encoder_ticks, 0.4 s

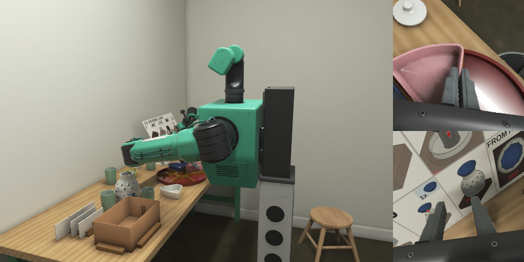R joints 100 94 -105 107 -123 57 52, 549 -651 139, 56 -30 -77, -47 -88 0, 36. L joints 75 -17 -95 75 -71 62 -59, 325 -339 49, -52 -38 -77, -60 80 0, 3. Torso joints 581. Base. Camera -166 1120 559, 31 -93 -20, -95 -32 -1
3181,3112,856,3263,654,2699,2636,36,2897,1853,971,2905,1245,2758,1371,3,581,0,0,2048

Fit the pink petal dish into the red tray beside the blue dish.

3181,3112,856,3263,654,2699,2636,36,2887,1853,964,2899,1238,2751,1364,0,581,0,0,2048
